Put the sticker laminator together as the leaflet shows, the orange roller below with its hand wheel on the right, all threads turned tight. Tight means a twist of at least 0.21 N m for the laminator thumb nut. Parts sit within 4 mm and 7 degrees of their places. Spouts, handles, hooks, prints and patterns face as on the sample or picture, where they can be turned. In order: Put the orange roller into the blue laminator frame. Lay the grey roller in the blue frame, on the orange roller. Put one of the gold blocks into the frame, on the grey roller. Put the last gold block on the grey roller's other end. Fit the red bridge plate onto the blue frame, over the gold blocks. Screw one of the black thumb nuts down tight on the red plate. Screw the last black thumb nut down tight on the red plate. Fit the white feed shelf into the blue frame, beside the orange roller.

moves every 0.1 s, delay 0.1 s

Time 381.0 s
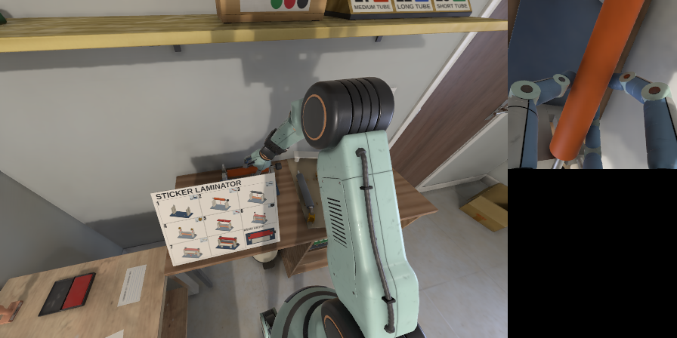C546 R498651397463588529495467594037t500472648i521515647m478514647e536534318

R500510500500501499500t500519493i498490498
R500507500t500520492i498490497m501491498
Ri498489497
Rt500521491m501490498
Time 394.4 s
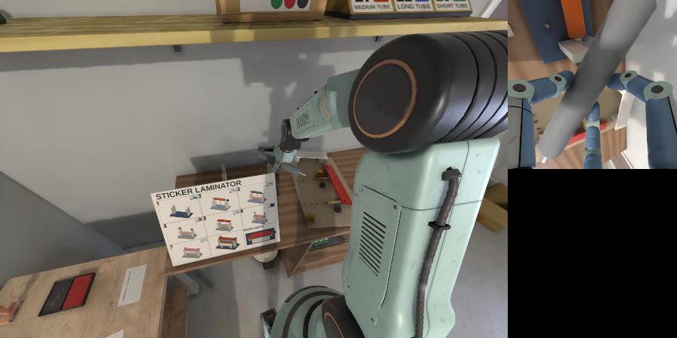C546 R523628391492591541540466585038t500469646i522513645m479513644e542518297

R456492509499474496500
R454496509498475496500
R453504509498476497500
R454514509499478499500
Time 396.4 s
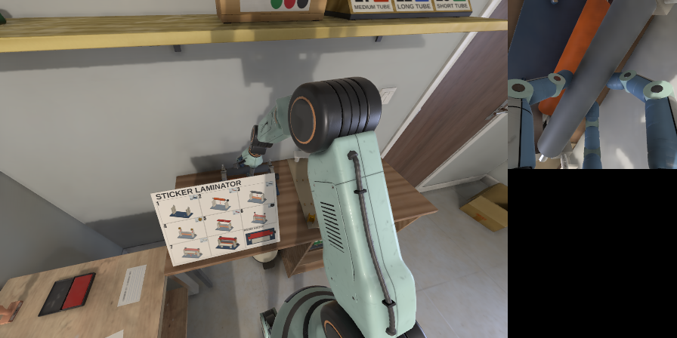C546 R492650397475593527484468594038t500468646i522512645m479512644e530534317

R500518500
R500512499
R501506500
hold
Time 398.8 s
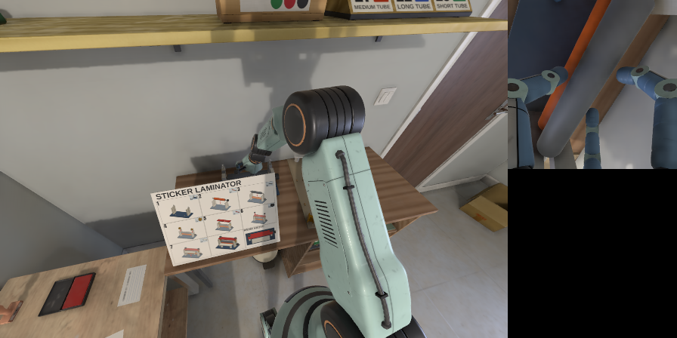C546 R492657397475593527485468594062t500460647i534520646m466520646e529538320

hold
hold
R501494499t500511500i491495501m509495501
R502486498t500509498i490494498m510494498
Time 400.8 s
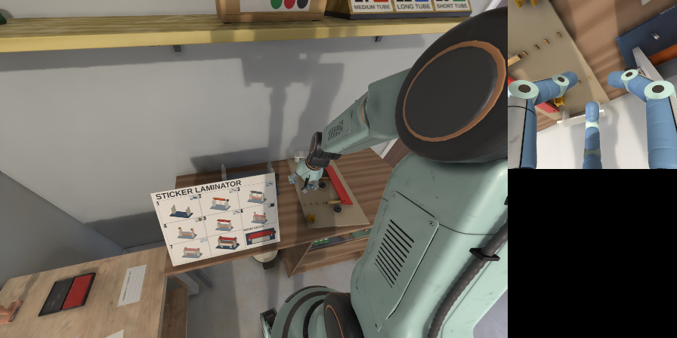C546 R551638363501596529429480568040t500472647i524514646m476514646e549513286

R507525463498481484500
R503521473498486487500
R502519478498488489500
R502518479498488490500
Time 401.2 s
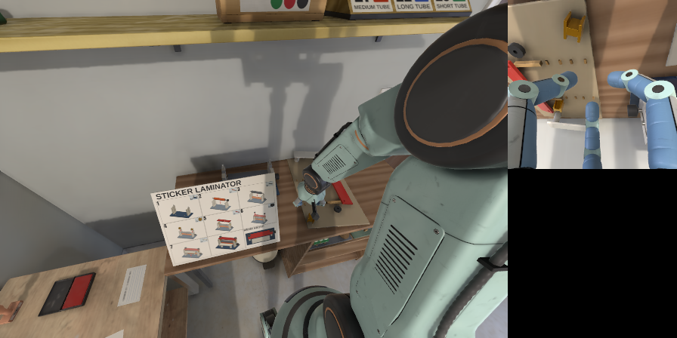C546 R554647349514595529413498549040t500472647i524514646m476514646e547513286

R502521481498489491500
R503525484498490492500
R502526488498491492500
R502522494498493494500
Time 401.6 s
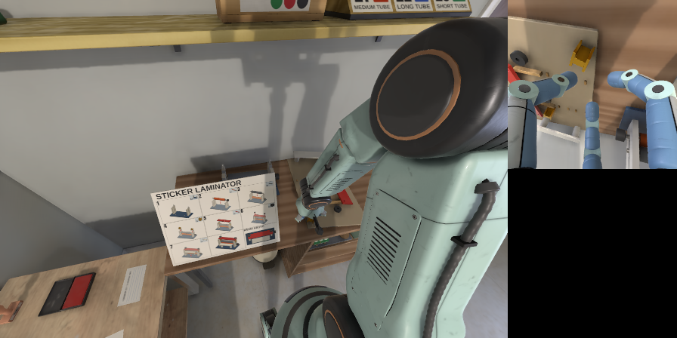C546 R555657342522593529407511534040t500472647i524514646m476514646e545516294

R502516499499496497500
R502508501
hold
hold
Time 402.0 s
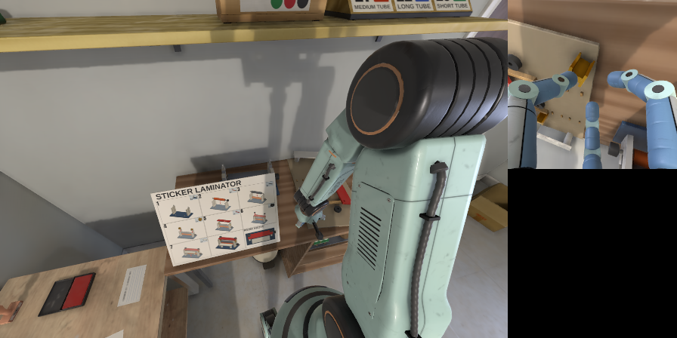C546 R556662342523593529406514531040t500472647i524514646m476514646e544519300

hold
Rt500487500i490494500m509495500
hold
Ri492495500
hold
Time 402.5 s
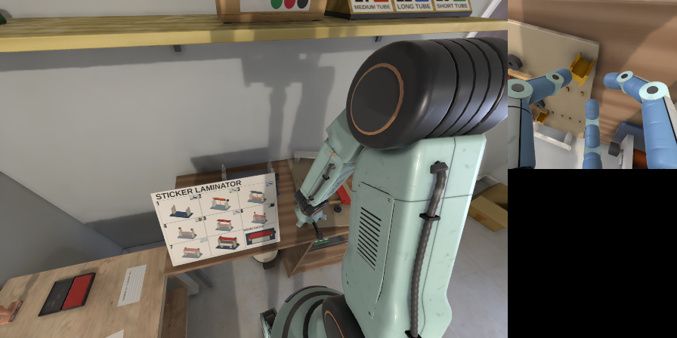C546 R556662342523593529406514531037t500461647i517510647m482510647e544519300

Rm502499500
hold
hold
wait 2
R502503503501500499500
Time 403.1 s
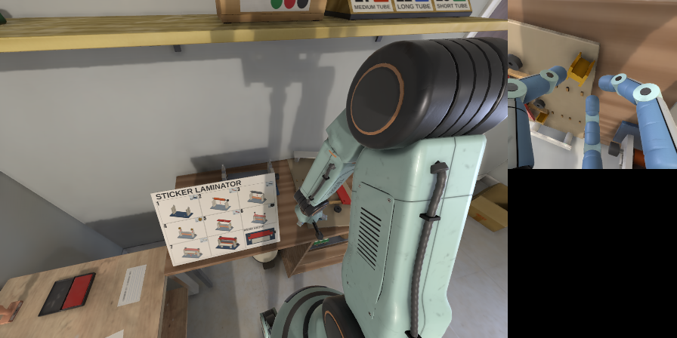C546 R556662342523593529406514531034t500459647i515509647m485509646e544519300

R505507506
R506512507
R505515506
R504513505
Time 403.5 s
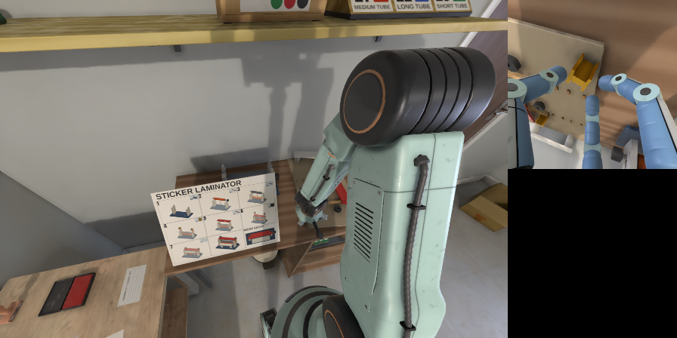C546 R558667345524592530406514531034t500459647i515508647m485509646e544523306

R503510504
hold
hold
R500500500
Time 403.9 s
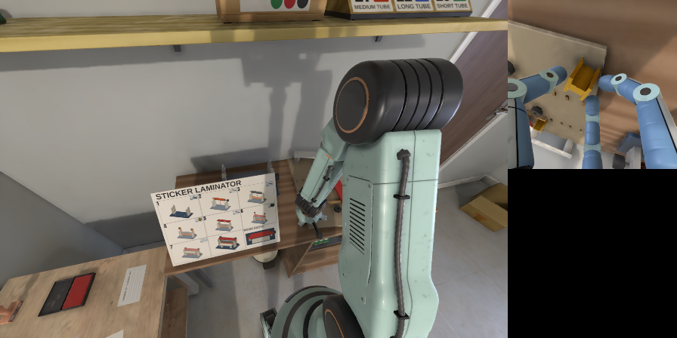C546 R559669346524592530406514531034t500459647i515508647m485509646e545525309

hold
Rt500506500i496498500m504498500
Rt500512500
Rt500513500i496498500m504498500
Rt500501499i498499499m502499499
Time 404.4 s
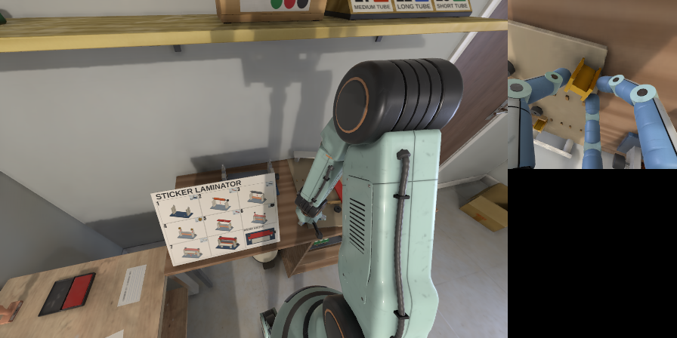C546 R559669346524592530406514531024t500467647i512507647m488507647e545525309

Rt500505497i491494494m509494494
Rt500513494i483489488m517489488
Rt500519493i479487485m520488486
Rm517488487
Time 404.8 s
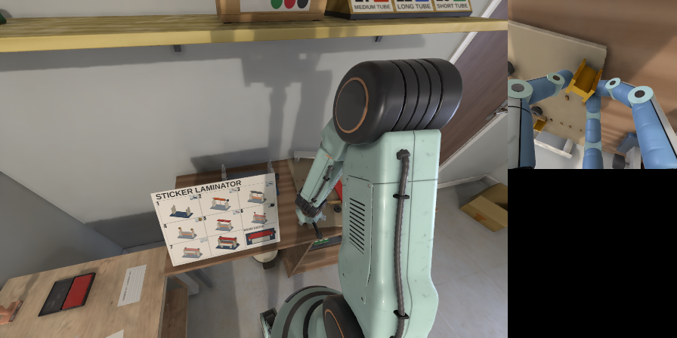C546 R559669346524592530406514531016t500468646i506506644m494506643e545526309

Rt500518493i482488487m518488487
hold
hold
R500493500t500518494
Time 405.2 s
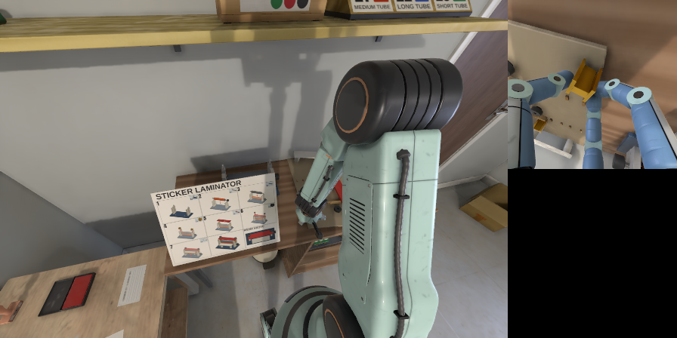C546 R559669346524592530406514531016t500468645i506506644m494506644e545525309

R500485500500499499500
R499472505500498499500
R496462511500497500500
R492461520500495500500
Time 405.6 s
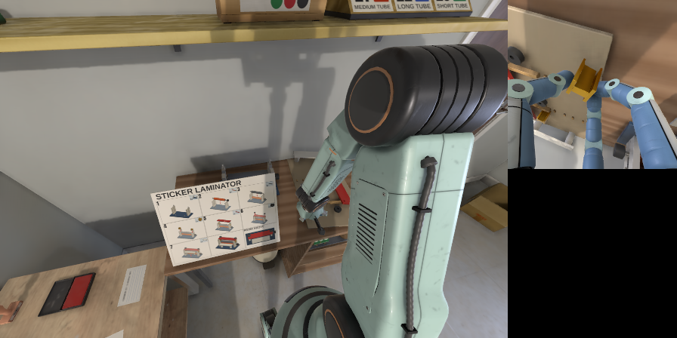C546 R558658348524592530405515529016t500469646i506506644m495506644e545518298

R489466527500494500500
R485467532500493500500
R480467537500492500500
R474468541500490500500
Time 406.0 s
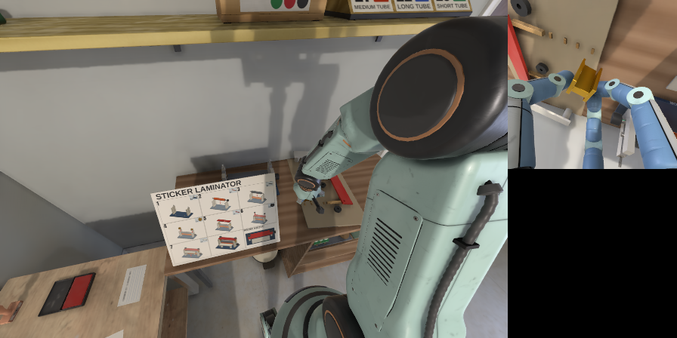C546 R551643362520592533403515519016t500469646i506506644m495506644e545514290

R470471542500490500500
R466473541500491500500
R460475539500491500500i482487486
R457479536500492500500
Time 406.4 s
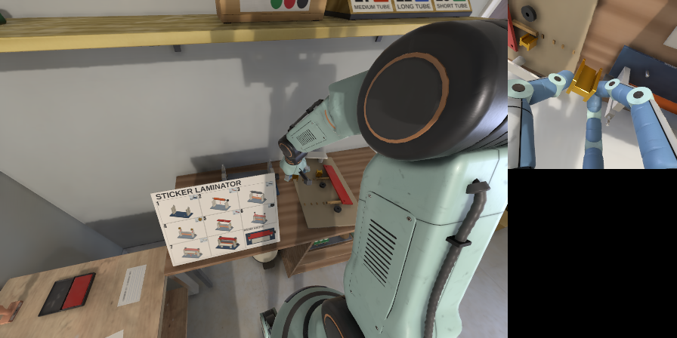C546 R536631380516593534401515505016t500469646i506506644m495506644e541516293

R452481534501493500500
R449483529501494500500
R446486523501495501500
R443489518501496501500
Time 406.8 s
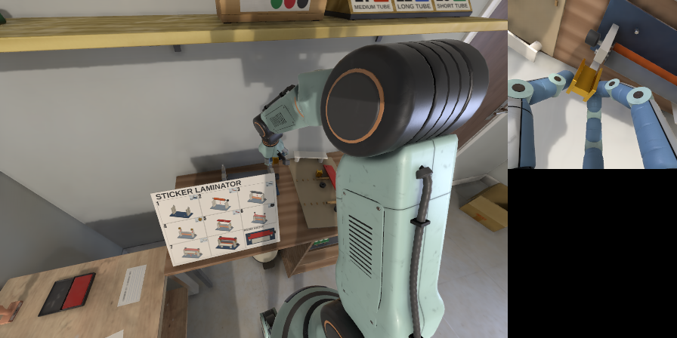C546 R514624392512593536401515496016t500469646i506506644m495506644e534521300

R441492513501496500500
R441496507501497500500
R439500502500498501500
R439504496500498501500
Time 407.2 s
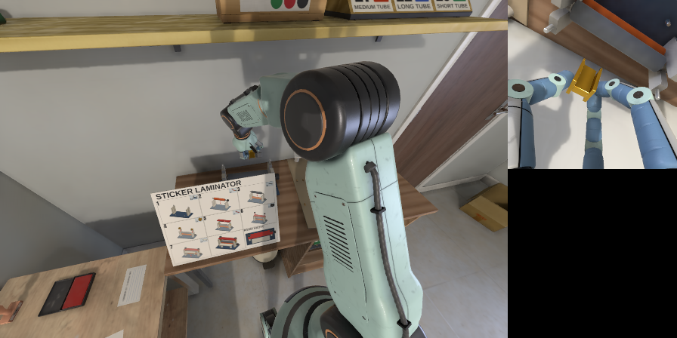C546 R487622396511592537401515492016t500469646i506506644m495506644e522527305

R442509491
R447516488501499500500
R458524488
R469528490500499501500
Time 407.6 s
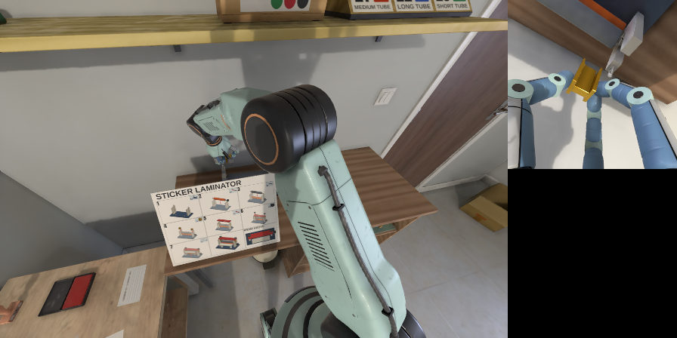C546 R464629391511592537402516490016t500469646i506506644m495506644e510535307

R485523495
R496515498
R500507499
hold
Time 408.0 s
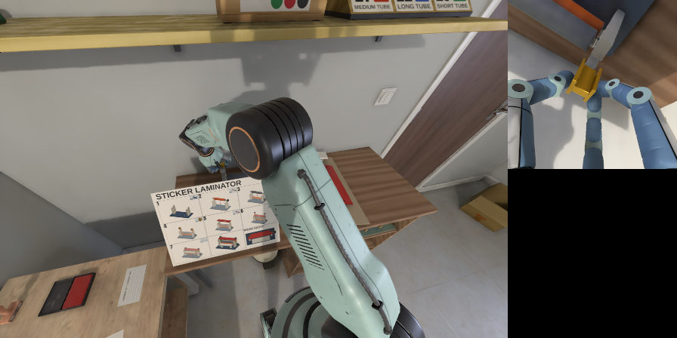C546 R460637389510592537402515490016t500469646i506506644m495506644e507539308

hold
R502502499498500502500
R503506499496500505500
R503511499497500504500
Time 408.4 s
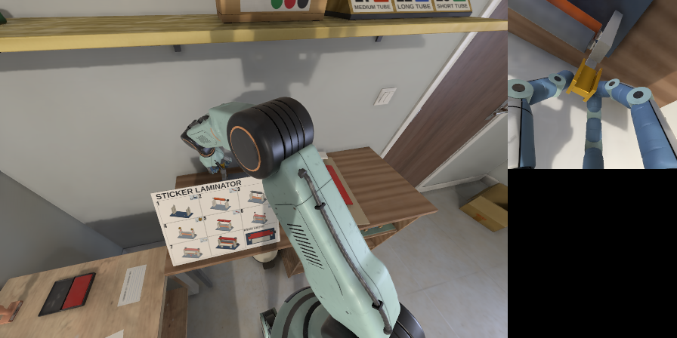C546 R460638389507594535401511489016t500469646i506506644m495506644e508538309

R502515500
R500517500
R500517500
R500515499
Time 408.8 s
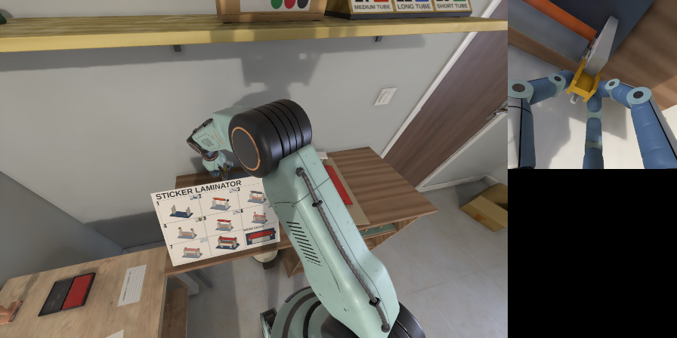C546 R461645389505594534401509489015t500469646i506506644m495506644e507541311

R500511499
R500506500
R500502500
hold
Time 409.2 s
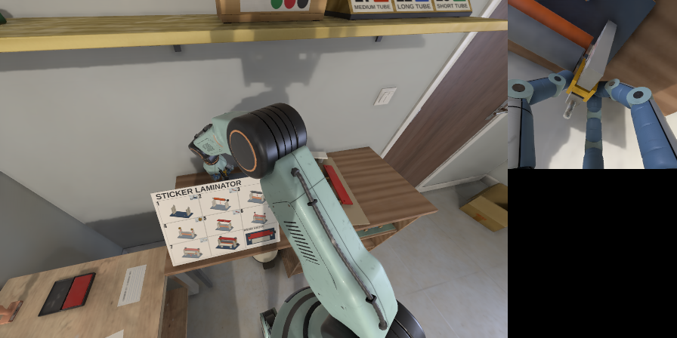C546 R461649389505594534401509489015t500469646i506506644m495506644e506542312

hold
R500500500t500487500i509503503m491503503
hold
Rt500487500
Rt500496500i508503502m492502502
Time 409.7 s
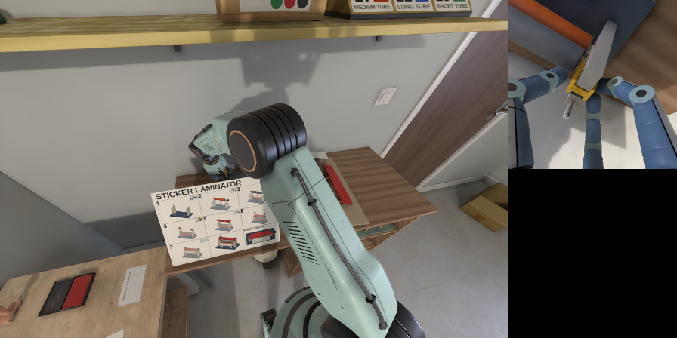C546 R461649389505594534401509489033t500457646i513508646m488508646e506542312

Rt500502500i503501500m496501500
Rt500503501i501500500m499500500
hold
hold
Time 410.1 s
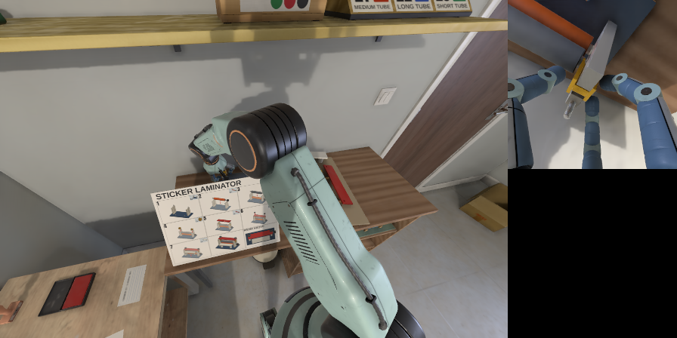C546 R461649389505594534401509489035t500458647i515509647m485509647e506542312

Ri499500500
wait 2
R498494498
R497487495
R498477493500501501500
R502470493
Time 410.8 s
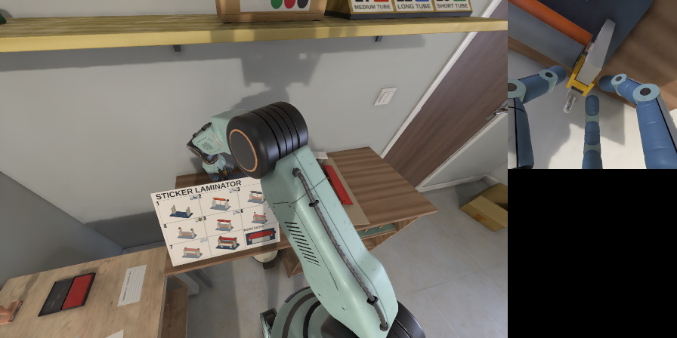C546 R460645387505594534401509489035t500458647i515509647m485509647e507539309

R516469499500501501500
R531471506500501502500
R545478512501502503500
R553486515501502503500
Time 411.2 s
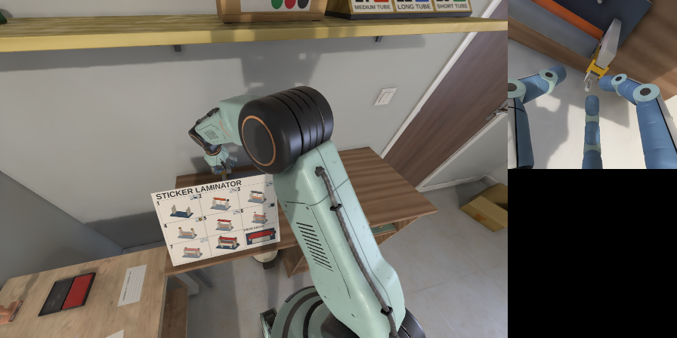C546 R469632388503594534401506491035t500458647i515509647m485509647e517530306

R557492516501503503500
R556496514501503502500
R557499513502503501500
R556502512502504501500
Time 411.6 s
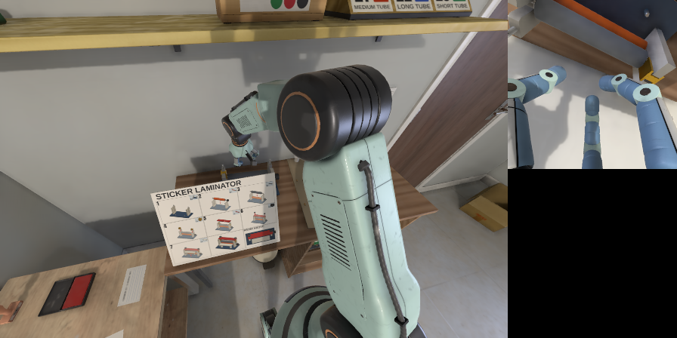C546 R494629395500593536400502495035t500458647i515509647m485509647e529525305

R557504511501505501500
R558505510501505501500
R558507509501504500500
R556509508500504499500
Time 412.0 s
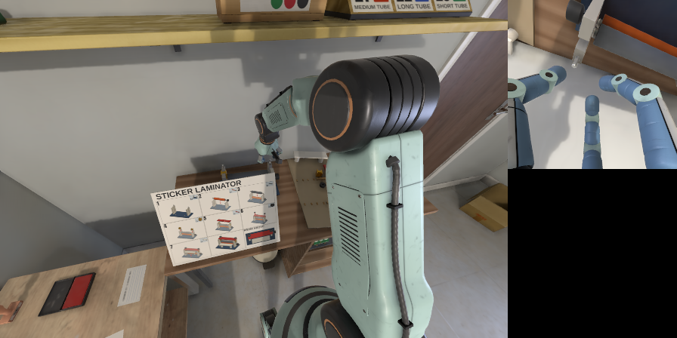C546 R519631400501593538400500502035t500458647i515509647m485509647e538524306

R556511507500505499500
R557512506500505499500
R557514504499504499500
R556515504499504499500
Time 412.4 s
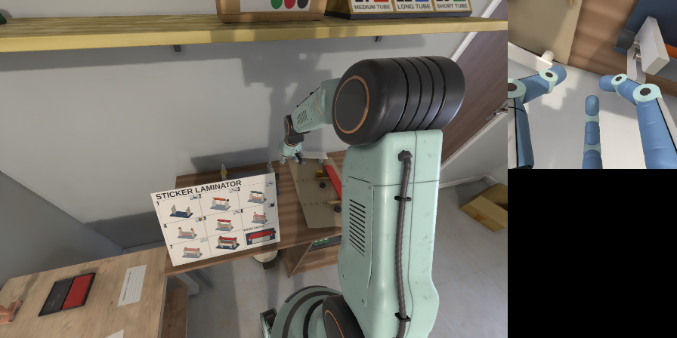C546 R544636403504593537400500508035t500458647i515509647m485509647e547526310

R555518503499504500500
R554521502499504500500
R553526503499503500500
R550529504499503500500
